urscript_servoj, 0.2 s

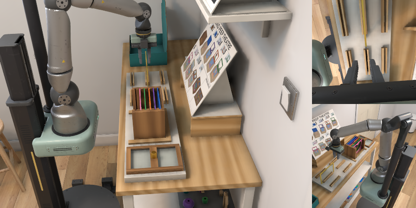R joints -8 0 21 114 0 66 -62, 377 183 184, 0 -1 -100, 100 1 0, 26. Torso joints 409. Camera 374 -1285 871, 3 85 -53, 100 -5 -3
servoj([-0.1330, 0.0062, 0.3672, 1.9838, -0.0077, 1.1544, -1.0761])
rq_move(196)
set_torso([0.409])

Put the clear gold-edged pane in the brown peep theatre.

servoj([-0.2010, 0.0892, 0.4215, 1.9044, -0.0408, 1.1552, -0.9430])
